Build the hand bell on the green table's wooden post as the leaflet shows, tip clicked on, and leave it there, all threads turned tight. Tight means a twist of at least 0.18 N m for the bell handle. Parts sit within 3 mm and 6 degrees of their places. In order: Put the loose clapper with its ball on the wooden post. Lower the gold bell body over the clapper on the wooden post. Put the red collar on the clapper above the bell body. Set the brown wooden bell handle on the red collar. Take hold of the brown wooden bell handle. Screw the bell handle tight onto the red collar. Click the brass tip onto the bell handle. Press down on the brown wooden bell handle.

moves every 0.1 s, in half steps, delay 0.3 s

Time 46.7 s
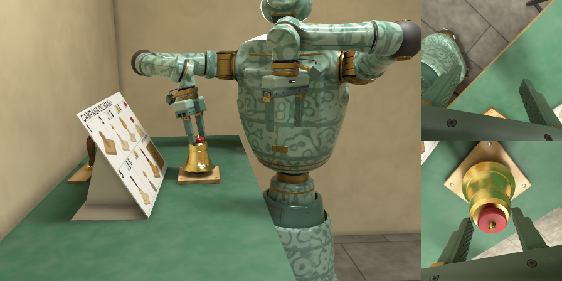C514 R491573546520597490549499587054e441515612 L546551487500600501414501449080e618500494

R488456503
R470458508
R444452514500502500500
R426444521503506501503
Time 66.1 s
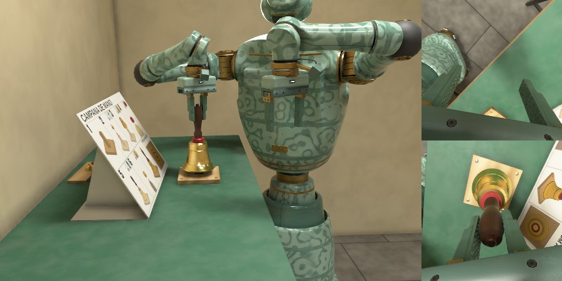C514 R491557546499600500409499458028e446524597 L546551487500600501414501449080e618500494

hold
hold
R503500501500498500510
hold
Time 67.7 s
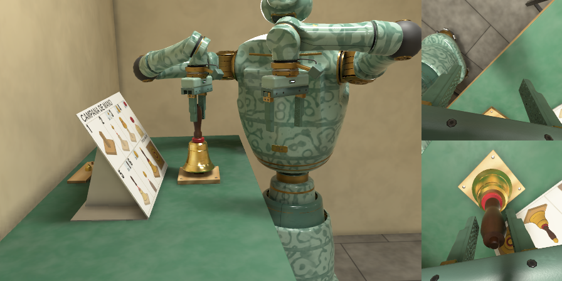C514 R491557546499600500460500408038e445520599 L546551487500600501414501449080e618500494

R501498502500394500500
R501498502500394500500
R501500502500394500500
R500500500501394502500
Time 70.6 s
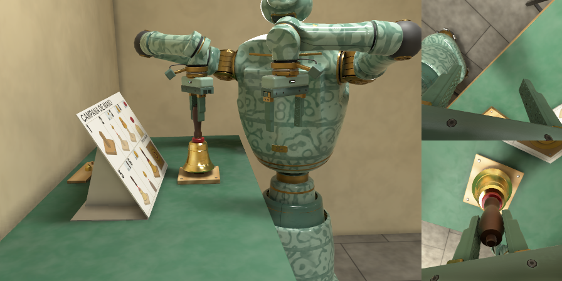C514 R491557546499600500445500584029e446499603 L546551487500600501414501449080e618500494

R501498502499606498500
R501500502499608498500
R501500502499608498500
R501500502500606500500
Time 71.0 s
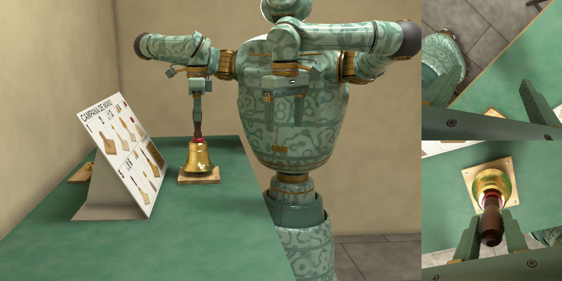C514 R491557546499600500511500599029e446501602 L546551487500600501414501449080e618500494

R501500502500606500500
R501500502497608499500
R501500502497608499500
R501500502498608501500
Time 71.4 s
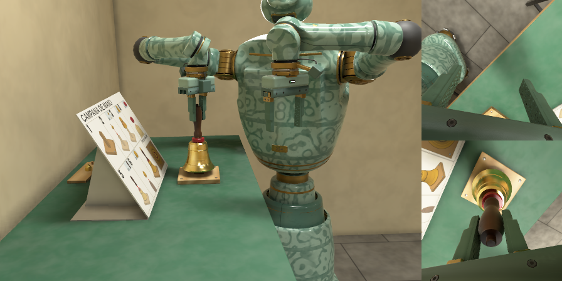C514 R491557546499600500578500562029e445504602 L546551487500600501414501449080e618500494

R503500501500608500500
R503500501500606500500
R501500502497606499500
R501500502497608499500
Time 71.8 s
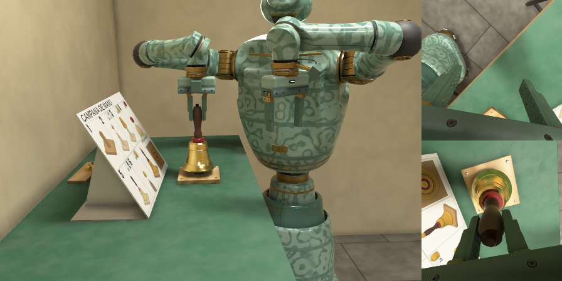C514 R491557546499600500599501487029e445508601 L546551487500600501414501449080e618500494

R501500502497608499500
R503500501500606500500
R503500501500606500500
R503500501497608499500e503530492
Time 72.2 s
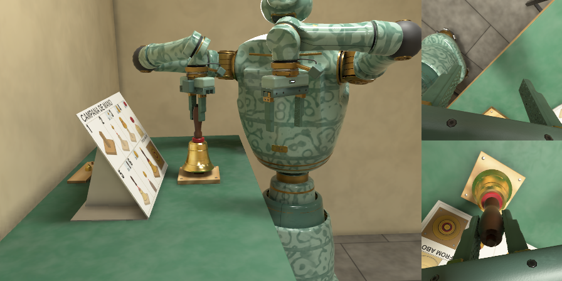C514 R491557546499600500560501420029e445512600 L546551487500600501414501449080e618500494

R501500502497608499500
R501500502497606499500
R503500501499606498500
R503500501499608498500
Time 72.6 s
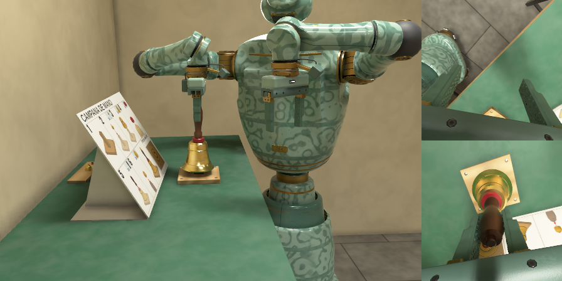C514 R491557546499600500485500401029e445517599 L546551487500600501414501449080e618500494

R503500501499608498500
R503500501499600498500
R503500501500562500500
R503500501500522500500
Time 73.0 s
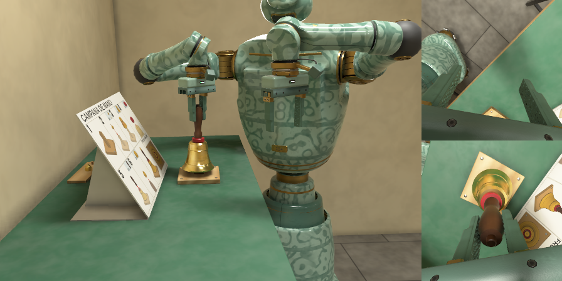C514 R491557546499600500419499442029e445523598 L546551487500600501414501449080e618500494

hold
hold
R501500502499500498510
hold
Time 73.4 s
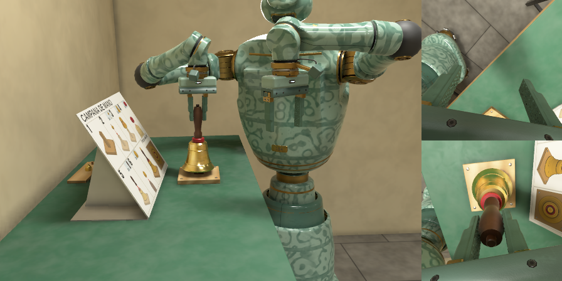C514 R491557546499600500401499486029e446526597 L546551487500600501414501449080e618500494

hold
hold
R500500500500492500500
R500500500500456500500
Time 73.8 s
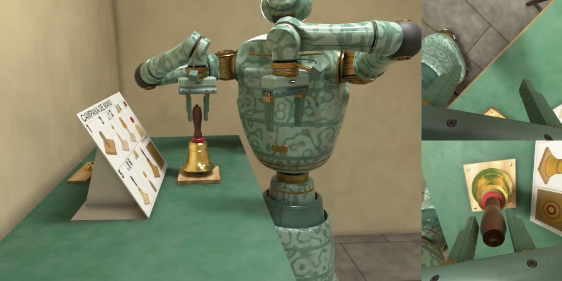C514 R491557546499600500401499486039e446526597 L546551487500600501414501449080e618500494

R500498500501416502500
R501498502503396501500
R501498502502392499500
R500498500500392500500
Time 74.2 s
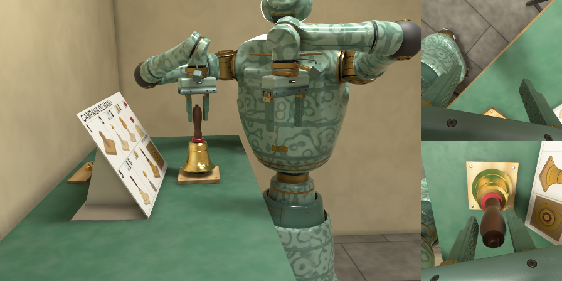C514 R491557546499600500407499465039e446525597 L546551487500600501414501449080e618500494

R500498500500394500500
R501498502501394502500
R501500502501394502500
R501500502500392500500
